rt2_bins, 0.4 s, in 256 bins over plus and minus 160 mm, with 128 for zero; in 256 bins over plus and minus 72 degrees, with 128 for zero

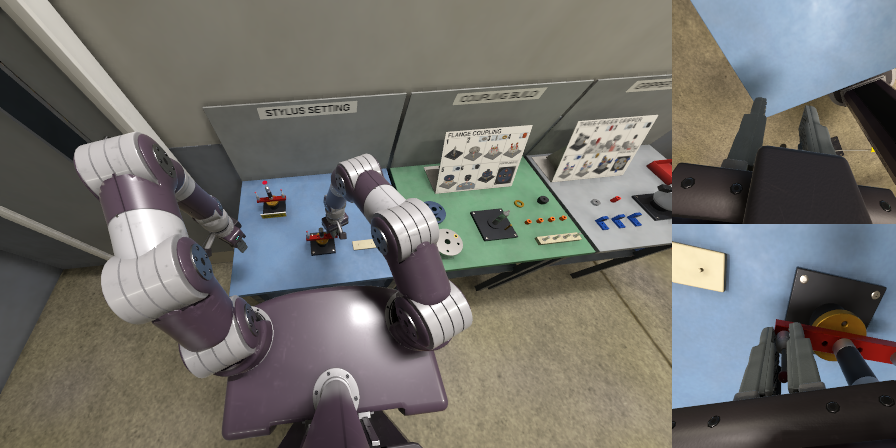R 453 -50 952, -1 0 -100, -39 92 0, 13. L 372 298 1081, 1 0 -100, -56 -83 0, 34. Base. Camera 9 -5 1794, 50 -5 -86, -11 -99 0

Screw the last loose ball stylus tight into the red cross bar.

0 128 128 128 128 128 43 255 128 128 128 128 128 128 163 128 128 128
